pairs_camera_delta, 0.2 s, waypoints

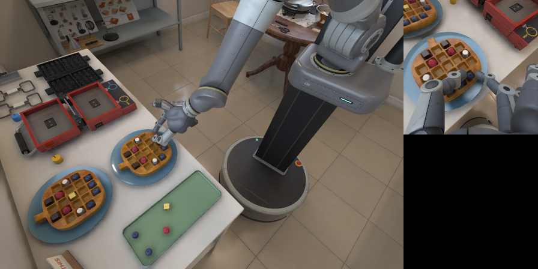R -165 -5 732, -72 42 56, -3 -81 58, 17, tips 0 -21 176, 30 120 161, 0 19 178, -30 119 162. Camera 635, 5 -61 -79

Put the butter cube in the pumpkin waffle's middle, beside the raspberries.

grip=+1 thumb thumb_x=+0 thumb_y=-1 thumb_z=+0 index index_x=+0 index_y=+3 index_z=-3 middle middle_x=+0 middle_y=+0 middle_z=+0 ring ring_x=+0 ring_y=+5 ring_z=-4
